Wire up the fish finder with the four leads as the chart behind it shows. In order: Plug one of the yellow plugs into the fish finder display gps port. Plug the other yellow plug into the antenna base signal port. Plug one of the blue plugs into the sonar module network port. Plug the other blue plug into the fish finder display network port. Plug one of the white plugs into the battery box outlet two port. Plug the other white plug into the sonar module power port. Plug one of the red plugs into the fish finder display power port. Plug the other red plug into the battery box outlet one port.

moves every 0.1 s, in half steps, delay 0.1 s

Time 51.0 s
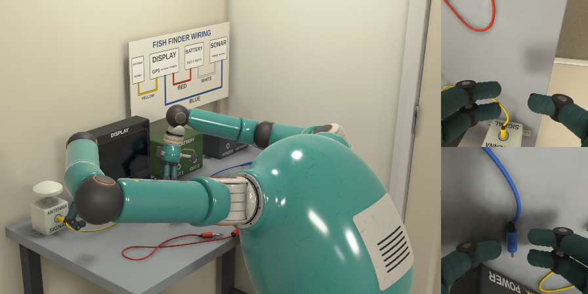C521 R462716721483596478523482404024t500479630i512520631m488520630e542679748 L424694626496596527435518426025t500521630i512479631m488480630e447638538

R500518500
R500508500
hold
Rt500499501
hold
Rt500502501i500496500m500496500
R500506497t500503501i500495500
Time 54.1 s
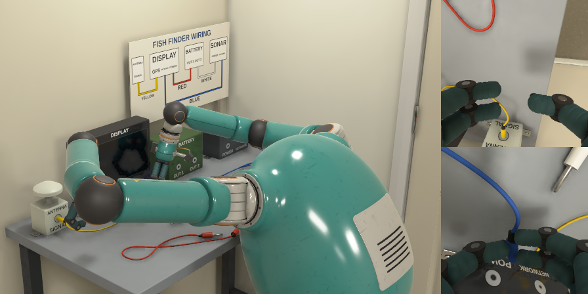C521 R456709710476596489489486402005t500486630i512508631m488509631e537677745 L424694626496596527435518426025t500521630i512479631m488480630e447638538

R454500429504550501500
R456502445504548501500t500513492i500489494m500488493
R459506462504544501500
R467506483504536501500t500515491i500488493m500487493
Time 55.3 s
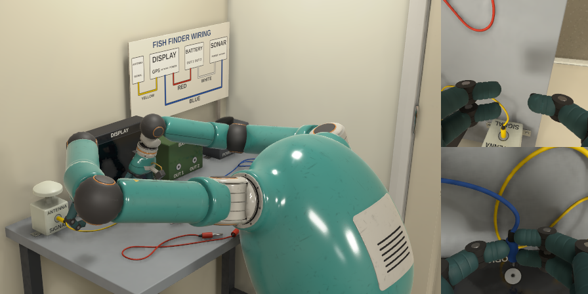C521 R442710696474596508441491420005t500487630i512507631m488509632e518674729 L424694626496596527435518426025t500521630i512479631m488480630e447638538

R488500510
R490500507
hold
hold
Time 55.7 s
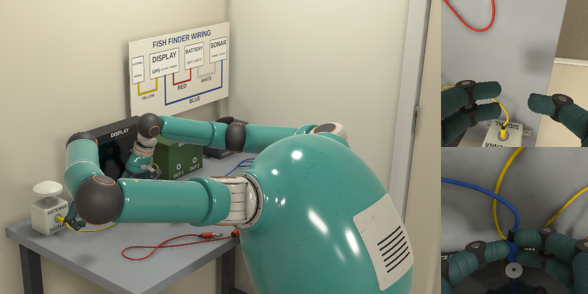C521 R440710698475596508439491421005t500487630i512507631m488509632e517674728 L424694626496596527435518426025t500521630i512479631m488480630e447638538

hold
R499500501
R497498503
R496498504
R496500504
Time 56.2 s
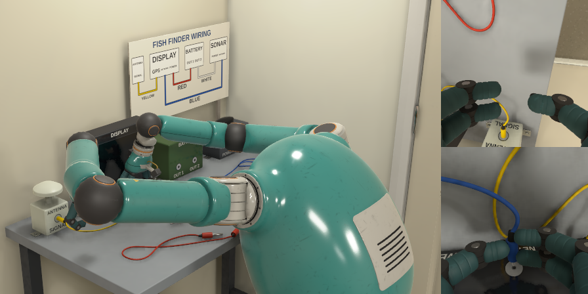C521 R439709699475596508439491421005t500487630i512507631m488509632e517673728 L424694626496596527435518426025t500521630i512479631m488480630e447638538

R494500503
R493500504
R490500507
R489500509
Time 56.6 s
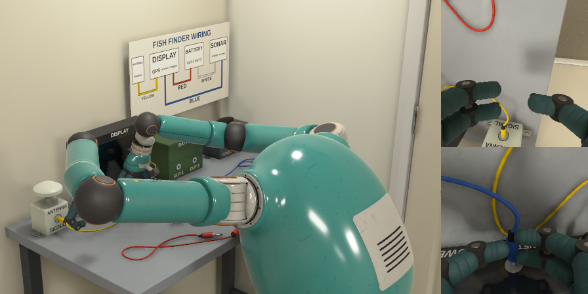C521 R438710700475596508439491421005t500487630i512507631m488509632e517673728 L424694626496596527435518426025t500521630i512479631m488480630e447638538

R492498506500500500500t500517488i500486491m500484490
R496498504t500519487i500485490m500483489
Rt500521485i500483489m500481488
Rt500522484i500482488m500481487
R495500506
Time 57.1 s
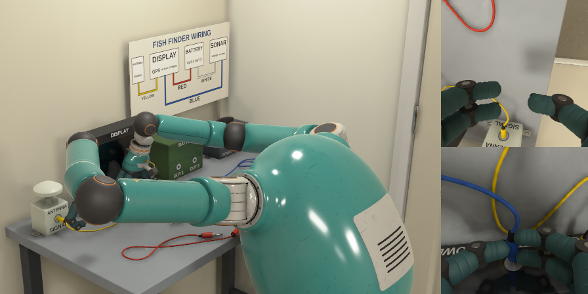C521 R437710700475597508440491421004t500487630i512507632m488509632e516673727 L424694626496596527435518426025t500521630i512479631m488480630e447638538

R489500509m500480487
R485500513
R483500512
R481498515
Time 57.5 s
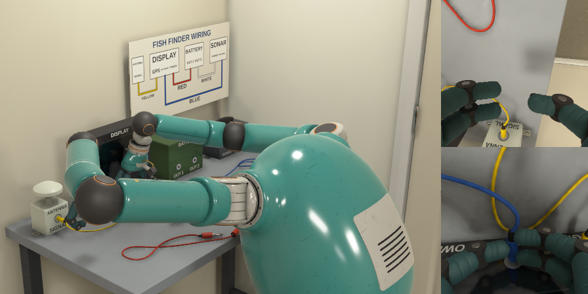C521 R436710701475597508440491421004t500487630i512507632m488509632e516672727 L424694626496596527435518426025t500521630i512479631m488480630e447638538

R484498515
hold
R490498510
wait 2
R495498506
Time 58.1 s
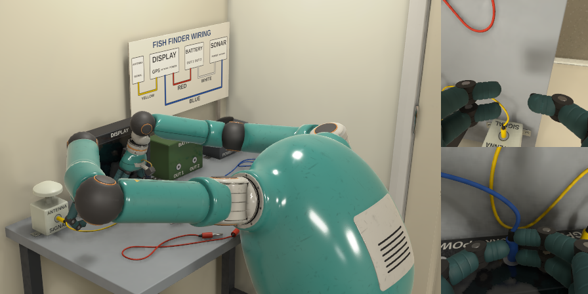C521 R435710702475597508440491421004t500487631i512507632m488508632e515672726 L424694626496596527435518426025t500521630i512479631m488480630e447638538

R499498504
R501498501
R503498500
hold
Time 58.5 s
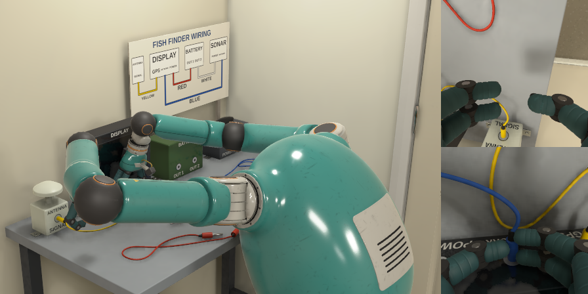C521 R435710702475596508439491421004t500487631i512507632m488508633e516672726 L423694626496596527435518426025t500521630i512479631m488480630e447638538

hold
R499498501t500520485i500484488m500482487
R496498504t500510492i500495494m500493493
Rt500497498i500508498m500507497
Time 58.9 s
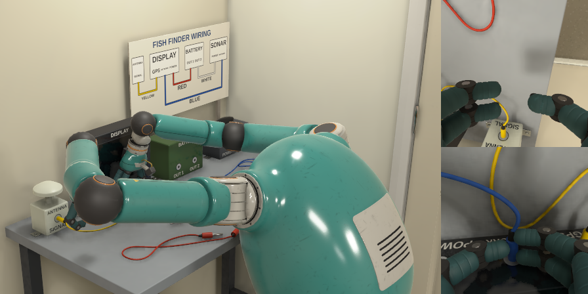C521 R435710702475596508440491421004t500487631i512507632m488508633e516672726 L424694626496596527435518426025t500521630i512479631m488480630e447638538

Rt500492499i500513499m500511498
R499496501t500491500i500513500m500512499
R503494497m500508500
R511482491t500498500i500503500m500504500
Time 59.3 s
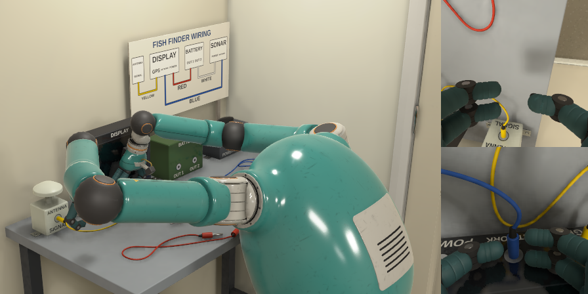C521 R435709702475596508439491421022t500480629i512519630m488519630e516672726 L424694626496596527435518426025t500521630i512479631m488480630e447638538

R519470485m500501500e502482507
R526462478i500499500m500500501
R527462476
R519478485m500499500
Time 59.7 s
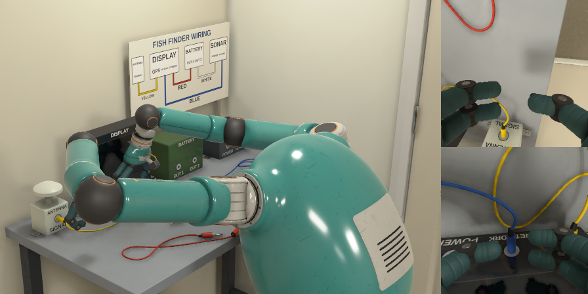C521 R439702698475596508440491421025t500479629i512521630m488521631e516669728 L424694626496596527435518426025t500521630i512479631m488480630e447638538

R507492496
hold
R500500500
R504500498t500499500i500501500m500501500
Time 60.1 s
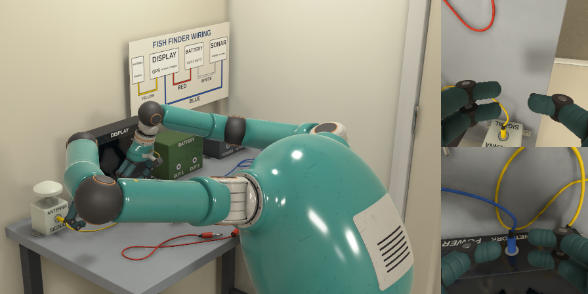C521 R441701697475596508439491421024t500479629i512520630m488520630e517668728 L424694626496596527435518426025t500521630i512479631m488480630e447638538

R518502495497496500500
R537504493494492500500
R561506491494492500500t500499500m500501500e537508540
R580508487496492502500e548500551
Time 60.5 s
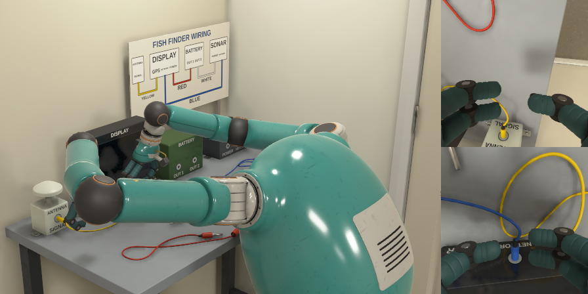C521 R447701696474596505442489419026t500478629i512521631m488521631e519670731 L424694626496596527435518426025t500521630i512479631m488480630e447638538

R593514483496492502500e554508550
R598520482496492499500e557502550
R594522484494492497500e557504545
R584526486493492499500e551514534
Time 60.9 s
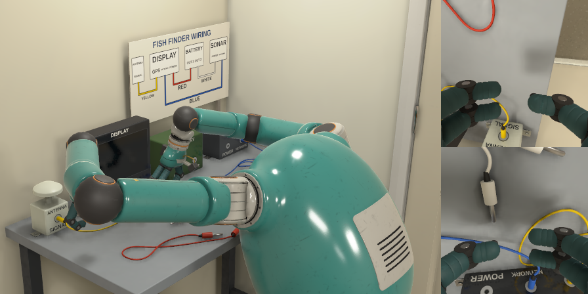C521 R467704692473596501448486416027t500477629i512521631m488521631e531671742 L424694626496596527435518426025t500521630i512479631m488480630e447638538

R563532488494492500500
R541534491496492499500
R518520495
R504506498499498499500
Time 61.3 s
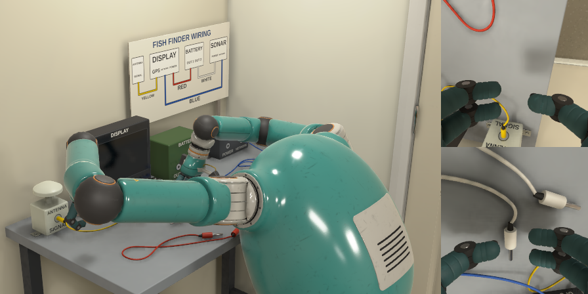C521 R479711690473596496452483414027t500477629i512521631m488521631e540675748 L424694626496596527435518426025t500521630i512479631m488480630e447638538

hold
hold
R489512506500502500500
R479526511500506500500
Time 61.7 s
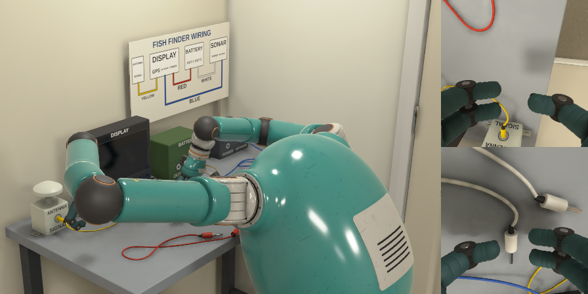C521 R479711690473596495453482414027t500477629i512521631m488521631e540676748 L424694626496596527435518426025t500521630i512479631m488480630e447638538

R482534511
R488534508
R494528503
R497518500
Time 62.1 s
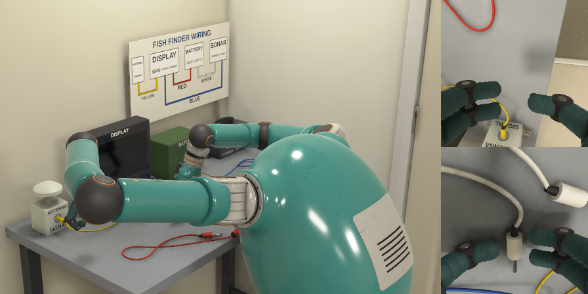C521 R475718692473596496450482415027t500477629i512521631m488521631e541679747 L424694626496596527435518426025t500521630i512479631m488480630e447638538

R499508499
hold
Rt500499502
hold
Rt500503502i500496500m500496500
Rt500504502i500495500m500495500
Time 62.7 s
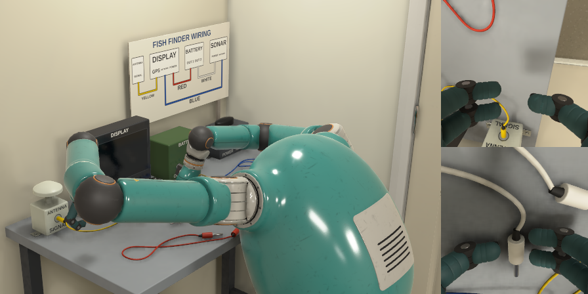C521 R475719692473596496450483415026t500478628i512521631m488521631e541680747 L424694626496596527435518426025t500521630i512479631m488480630e447638538

R498504496i500495500m500495500
R498506496t500502501i500495500m500495500
Rt500502501i500495500m500495500
Rt500502501i500495500m500495500
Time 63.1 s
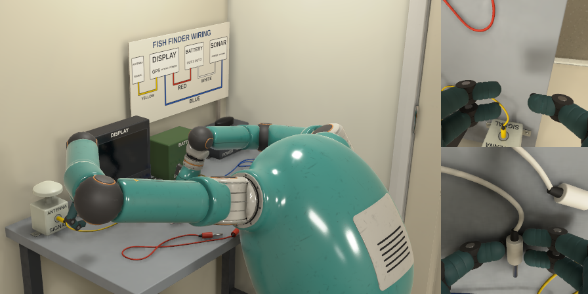C521 R475719692473596496450483415016t500483628i512515631m488515631e541680747 L424694626496596527435518426025t500521630i512479631m488480630e447638538

Rt500502501i500495500m500495500
Rt500498501i500499500m500499500
Rt500501500i500498499m500498499
R500498500t500504498i500496497m500496497
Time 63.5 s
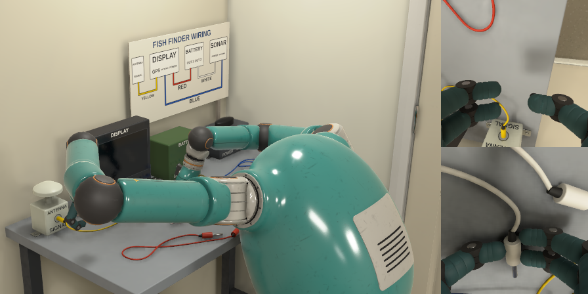C521 R475719692473596496451483415012t500483628i512512631m488512631e541680747 L424694626496596527435518426025t500521630i512479631m488480630e447638538

R500490500t500506498i500495497m500495497
R500478500
R501472499t500505499m500496499
R501468499
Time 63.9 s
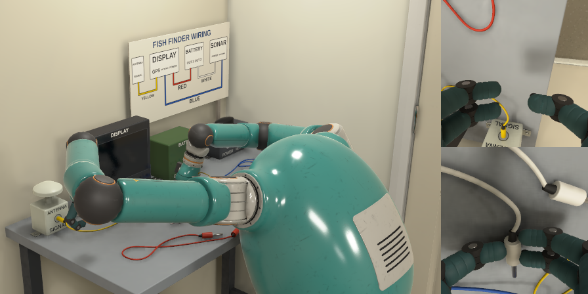C521 R475716692473596496451482415010t500484628i512512630m488512630e540679747 L424694626496596527435518426025t500521630i512479631m488480630e447638538

R500470500i500495498
R499480501m500496498
hold
hold
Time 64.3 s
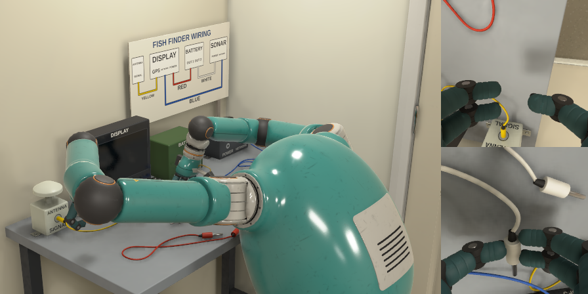C521 R475711692473596496450482415010t500484629i512512630m488512631e539676747 L424694626496596527435518426025t500521630i512479631m488480630e447638538

hold
R508494515500504500500t500508495i500493497m500493497
R517488535503506500500t500513491i500489494m500489494
R526488557504506498500t500514491
R529492571504504498500t500514491i500488494m500488493
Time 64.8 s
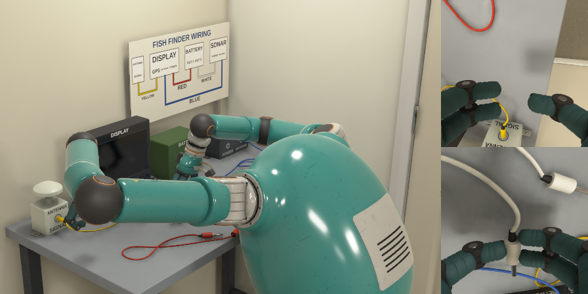C521 R477710695473596497448483416010t500485629i512511630m488511631e542675749 L424694626496596527435518426025t500521630i512479631m488480630e447638538

R533494582503504500500
R536494588503504500500
R537498589503504500500
R537498592503504497500
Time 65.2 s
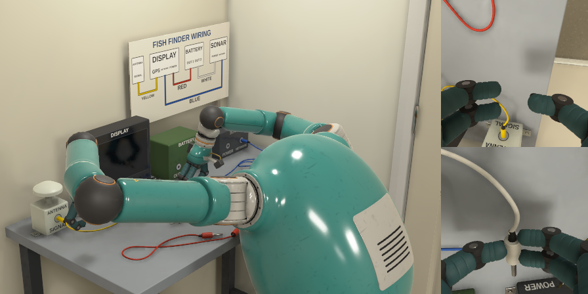C521 R484708713473596500446485417009t500485629i512511630m488511631e557672756 L424694626496596527435518426025t500521630i512479631m488480630e447638538

R534500589503504497500
R533500591503506500500
R532502592503506500500
R529502592504504498500e561478505
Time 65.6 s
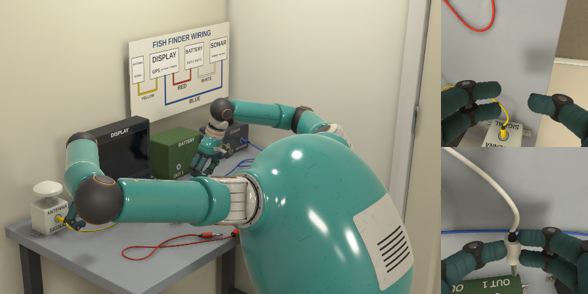C521 R491708733474597503443487419009t500485629i512511630m488511631e573669759 L424694626496596527435518426025t500521630i512479631m488480630e447638538

R524504588504504498500
R518506580503504500500
R508508565503506500500
R499508548504506498500
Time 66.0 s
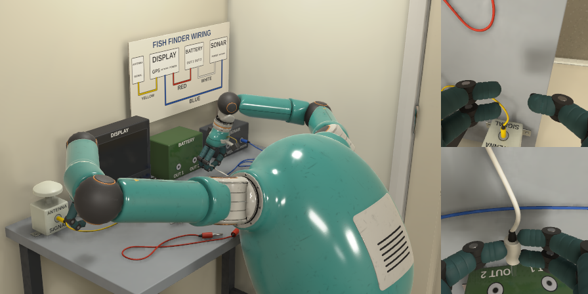C521 R497709752475597506440489421009t500485629i512511630m488511631e584665760 L424694626496596527435518426025t500521630i512479631m488480630e447638538

R497506527
R497502509
hold
hold
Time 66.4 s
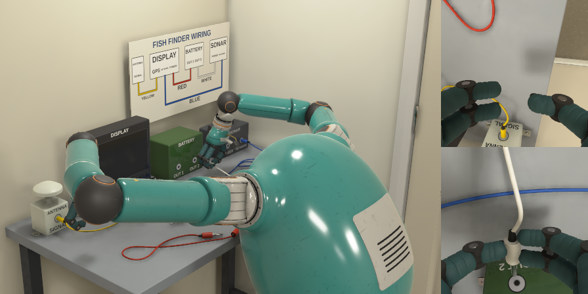C521 R497710759476597508438491422009t500485629i512511630m488511631e585666760 L424694626496596527435518426025t500521630i512479631m488480630e447638538

Rt500515490i500489495m500488494
R499500499
R492500503500496500500
R485502508500494500500
R486502509
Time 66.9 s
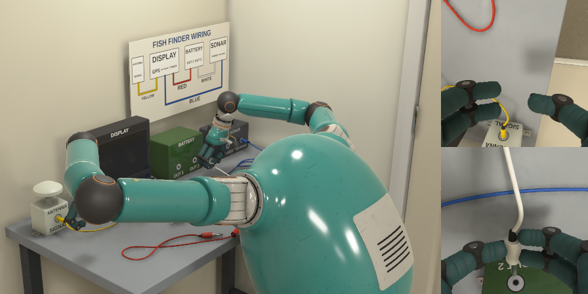C521 R496710759476597508439491421009t500485629i512511631m488511631e584666760 L424694626496596527435518426025t500521630i512479631m488480630e447638538

R492500506
R496498504
hold
hold
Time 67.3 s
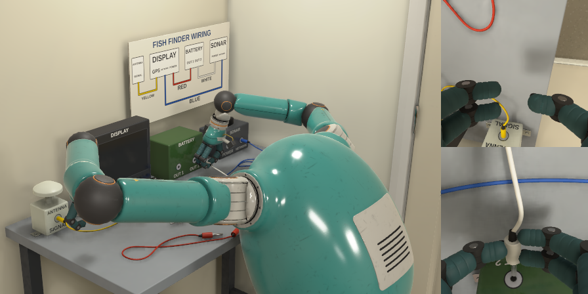C521 R494710760476597507440491420009t500485629i512511631m488511631e582667760 L424694626496596527435518426025t500521630i512479631m488480630e447638538

hold
R499500501
R497502503
R496502504
R493500504
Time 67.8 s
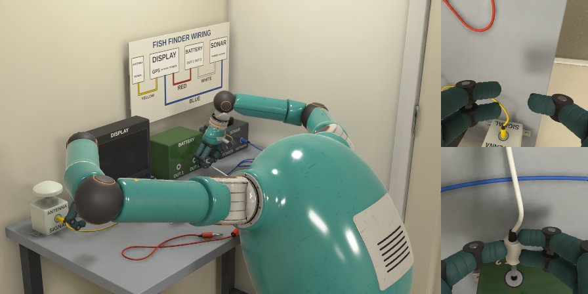C521 R494711761476597507440491420009t500485629i512511631m488511631e581667760 L424694626496596527435518426025t500521630i512479631m488480630e447638538

R493500504
R495500506
R492500509
R489500509
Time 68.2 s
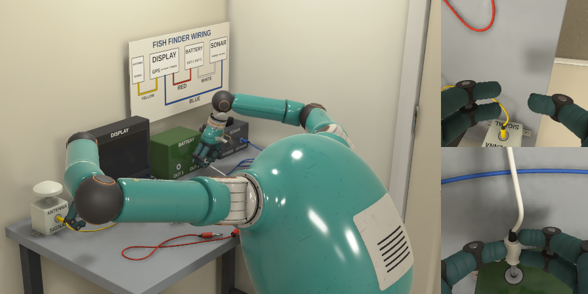C521 R492711762476597507440491420009t500485629i512511631m488511631e580667760 L424694626496596527435518426025t500521630i512479631m488480630e447638538

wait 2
R500500500
hold
R499500501
R493500504
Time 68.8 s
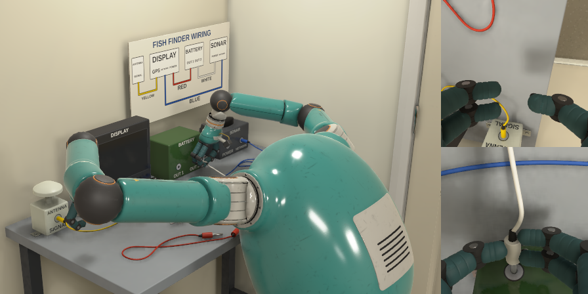C521 R491711763476597508440491420009t500485629i512511631m488511631e579667760 L424694626496596527435518426025t500521630i512479631m488480630e447638538

R489500509
R486498512t500516489m500487493
R482498513t500518487i500487494m500486492
R482500513t500519485i500485492m500484490
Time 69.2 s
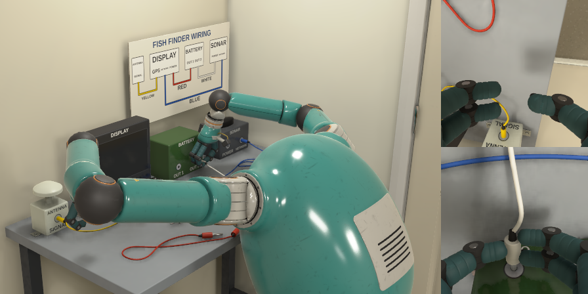C521 R490710764476597507440491420009t500485629i512511631m488511631e577668760 L424694626496596527435518426025t500521630i512479631m488480630e447638538

R481498515t500520484i500484491
R477498519t500519487i500483489m500483489
R474498522500500503500
hold
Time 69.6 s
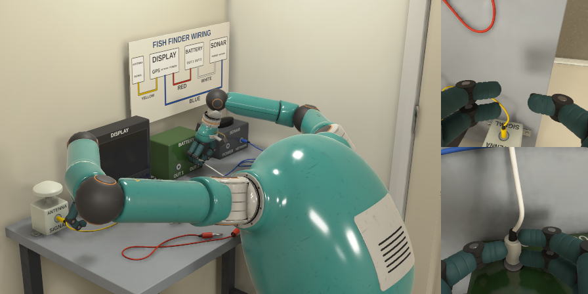C521 R487711766476597507440491420009t500485629i512511631m488511631e574668759 L424694626496596527435518426025t500521630i512479631m488480630e447638538

R488498510
hold
hold
R493500504
R499500501
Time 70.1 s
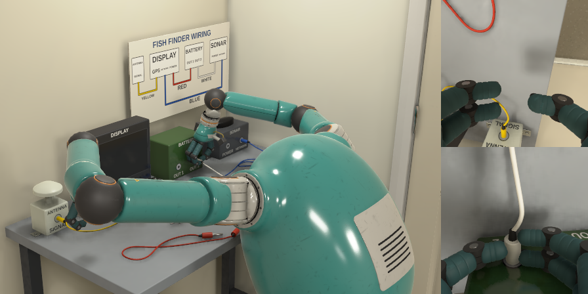C521 R487711766476597507440491420009t500485629i512511630m488511631e573668759 L424694626496596527435518426025t500521630i512479631m488480630e447638538

R500500500
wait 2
Rt500510494i500491496m500491495
Rt500500499i500499500m500499500
Rt500498500i500501500m500501500
Rt500497500i500502500m500503500
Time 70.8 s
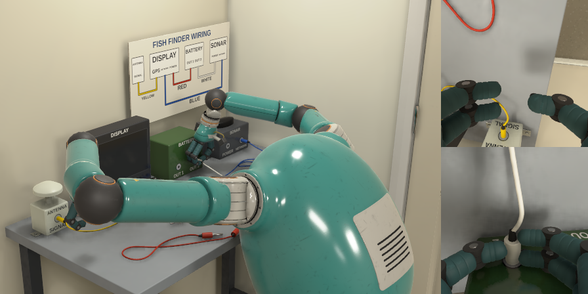C521 R487711766475597507440491420009t500485629i512511631m488511631e574668760 L424694626496596527435518426025t500521630i512479631m488480630e447638538

Rt500497500i500503500m500505500
Rt500496500i500506500m500507500
Rt500498500i500506499
Ri500504499m500505499
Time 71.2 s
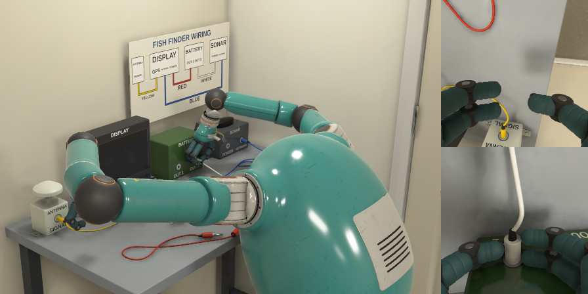C521 R487711766475597507440491420019t500480629i512516631m488516631e574668760 L424694626496596527435518426025t500521630i512479631m488480630e447638538

Rt500501501i500501500
Rt500501500
R501500499t500501500m500500501
R504500496m500499501
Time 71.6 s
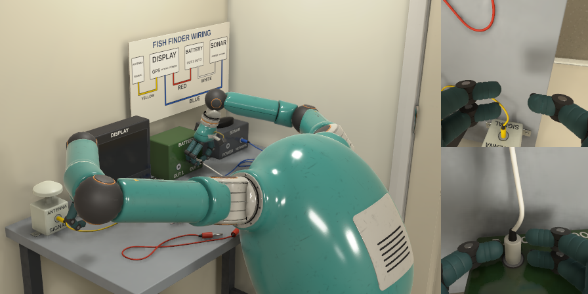C521 R487711766475597507440491420021t500480629i512518631m488520630e574668759 L424694626496596527435518426025t500521630i512479631m488480630e447638538

R506500497
hold
Rm500499500
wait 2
Rt500505500i500495500m500495500
hold
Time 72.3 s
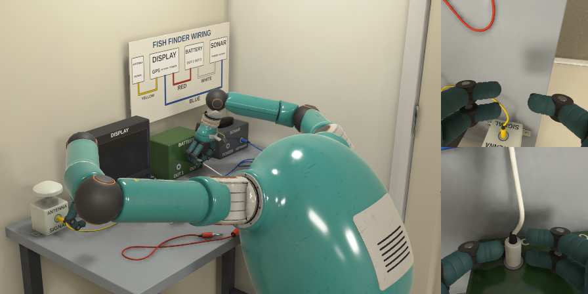C521 R487711766475597507440491420020t500481629i512518631m488518631e575668760 L424694626496596527435518426025t500521630i512479631m488480630e447638538

Ri500495500m500495500
Rt500498500i500495500m500495500
Ri500495500m500495500
Ri500495500m500500499
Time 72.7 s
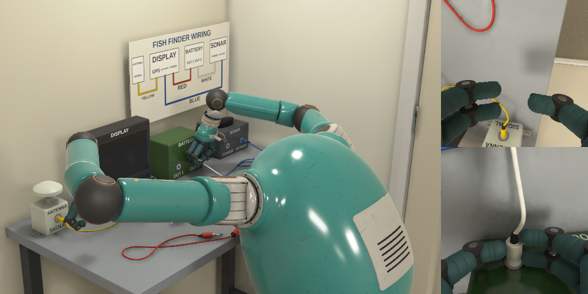C521 R487711766475597507440491420012t500484630i512513631m488513631e575668760 L424694626496596527435518426025t500521630i512479631m488480630e447638538

R500500500i500495500
Rt500508496i500495496m500494496
Rt500514492i500491493m500488494
Rt500511495i500493495m500491497
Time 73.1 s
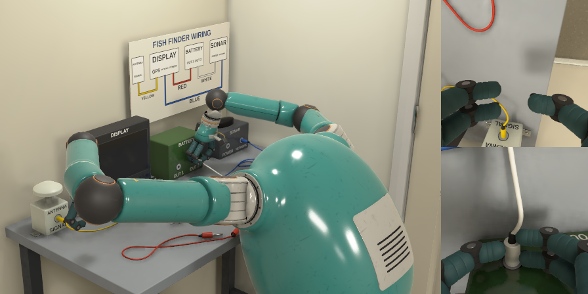C521 R487711766475597507440491420009t500484629i512509631m488511629e575668760 L424694626496596527435518426025t500521630i512479631m488480630e447638538

Rt500511494i500491495m500490496
Rt500513493i500490494m500488495
Rt500515491i500488492m500487493
Rm500486493
Rt500516491i500487492
R499500501t500516489m500485492
R495500506t500517489i500486491
R490502507t500518488i500485490m500483491
R486500512t500520487i500483489m500482490
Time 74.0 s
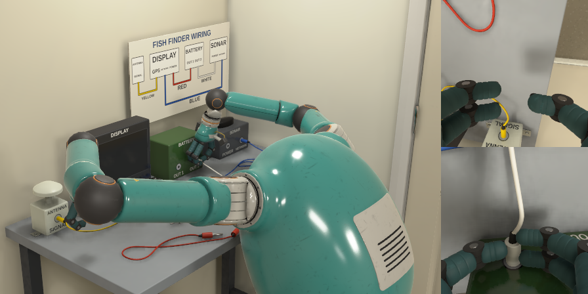C521 R487710766476597507440491420008t500485629i512509631m488511630e575668760 L424694626496596527435518426025t500521630i512479631m488480630e447638538

R486500512t500520486i500483488m500481489
R486500512
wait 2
R484500515
R481500515
hold
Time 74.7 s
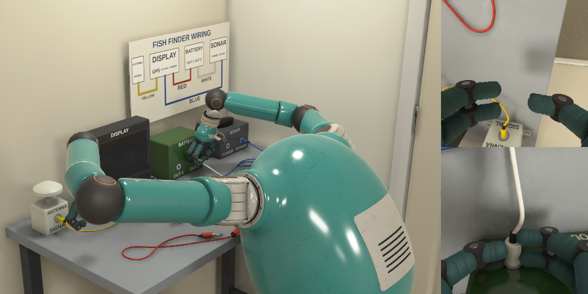C521 R487711766476597507440491420008t500485629i512509631m488512631e574669759 L424694625496596527435518426025t500521630i512479631m488480630e447638538

hold
R489500509
R497500503
R500500500
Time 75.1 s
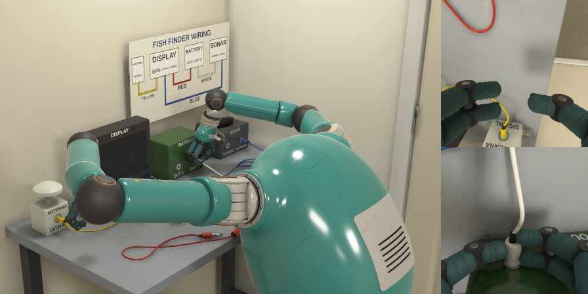C521 R487711766476597507440491420008t500485629i512509631m488511631e574669759 L424694626496596527435518426025t500521630i512479631m488480630e447638538

R501500499
hold
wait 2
R497500500t500520486m500481489
R494500503t500514491i500489492m500487493
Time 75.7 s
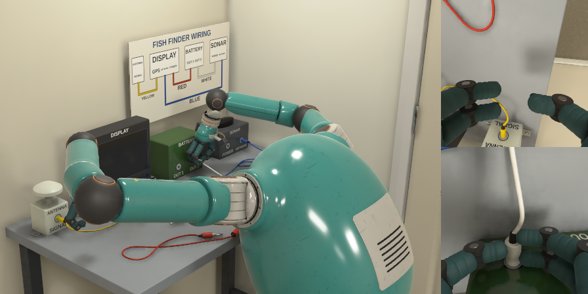C521 R487710766475597507440491420008t500485629i512509631m488511631e575668760 L424694626496596527435518426025t500521630i512479631m488480630e447638538

Rt500502497i500502497m500500498
Rt500493501i500511499m500509500
R497498503t500491502i500513500m500511500
R501494499t500491502i500513500m500511500
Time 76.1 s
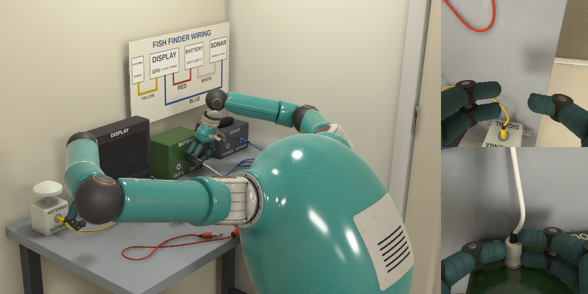C521 R487710766475597507440491420015t500482629i512514630m488515630e575669759 L424694626496596527435518426025t500521630i512479631m488480630e447638538

R511482491t500496500i500506500m500505500
R519468485i500501500m500501500
R525460479t500501499e520476502
R527462476e523472502
